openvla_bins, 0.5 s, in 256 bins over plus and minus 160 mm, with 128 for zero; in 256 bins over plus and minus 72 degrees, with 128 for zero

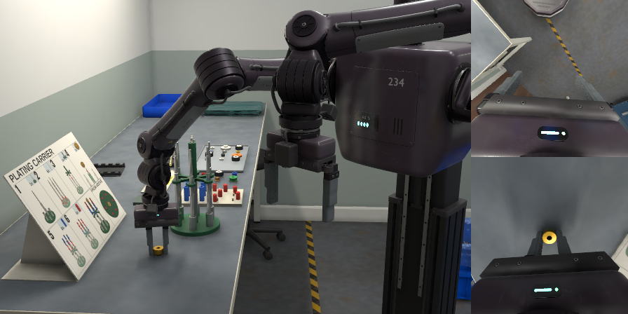R -202 242 1478, 1 96 28, -99 5 -12, 26. L 107 80 948, 2 96 28, 70 19 -69, 110. Base. Camera 659, -1 -96 -28

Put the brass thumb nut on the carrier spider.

128 119 126 128 128 128 3 128 128 128 128 128 128 255 128 128 128
